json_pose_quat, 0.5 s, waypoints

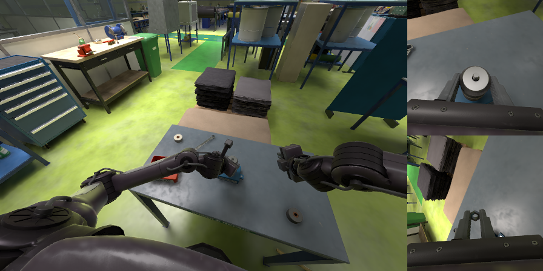R 521 -182 205, 72 7 -69, -58 -47 -66, 15. L 504 0 118, 65 -34 -68, -47 -88 0, 53. Base. Camera 133 22 647, 67 20 -72, 29 -96 0
{"right": {"position": [0.521, -0.182, 0.205], "rotation": [0.230, -0.795, 0.459, -0.323], "gripper": 0.015}, "left": {"position": [0.504, 0.000, 0.118], "rotation": [0.094, 0.889, -0.221, 0.390], "gripper": 0.053}, "base": [0.000, 0.000, 0.000]}

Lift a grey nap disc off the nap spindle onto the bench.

{"right": {"position": [0.522, -0.183, 0.205], "gripper": 0.000}, "left": {"position": [0.504, 0.000, 0.130], "rotation": [0.095, 0.889, -0.220, 0.391], "gripper": 0.045}, "base": [-0.001, -0.001, -0.001]}
